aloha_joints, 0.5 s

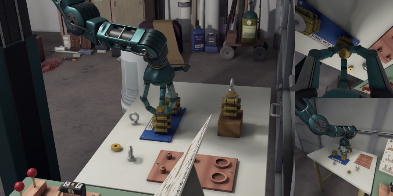R joints 6 31 57 37 -103 70, 521 17 92, 1 0 -100, 30 -95 0, 32, tips 0 -24 152, 21 12 152, -21 12 152. Torso joints 809. Base. Camera 1071 -977 647, -47 78 -42, 87 49 -5
[0.108, 0.534, 0.998, 0.648, -1.798, 1.218, 0.21, 0.000, -0.024, 0.152, 0.021, 0.012, 0.152, -0.021, 0.012, 0.152, 0.809, 0.000, 0.000, 0.000]

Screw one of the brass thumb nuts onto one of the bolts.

[-0.014, 0.827, 0.426, 0.109, -1.947, 0.158, 0.22, 0.000, -0.024, 0.152, 0.022, 0.012, 0.152, -0.022, 0.012, 0.152, 0.809, 0.000, 0.000, 0.000]
